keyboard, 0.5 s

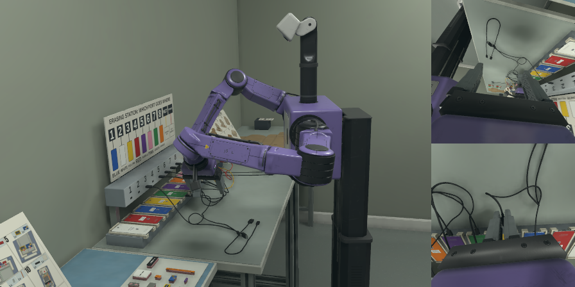R -103 600 1606, 1 100 1, -18 1 -98, 11. L -48 450 1252, 17 82 55, -96 1 29, 84. Base. Camera 691, -1 24 97, 100 5 0

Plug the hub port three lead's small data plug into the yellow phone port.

R> a33 f29 w9 e2 x11
